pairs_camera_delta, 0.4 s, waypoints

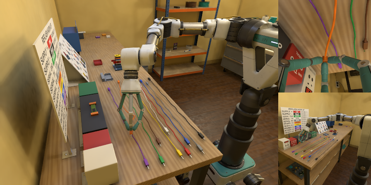R -33 148 693, 0 100 3, 88 1 -47, 5, tips 0 -11 199, 10 7 199, -4 2 196. Base. Camera 567, 0 -85 -53

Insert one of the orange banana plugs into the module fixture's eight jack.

position x=-21 y=-72 z=+57 rotation rx=-2.9 ry=+24.4 rz=+15.0 grip=-5 thumb thumb_x=+0 thumb_y=+7 thumb_z=-2 index index_x=-7 index_y=-9 index_z=-4 middle middle_x=+3 middle_y=-1 middle_z=-1 | base forward=+0 left=+0 turn_left=+0.0
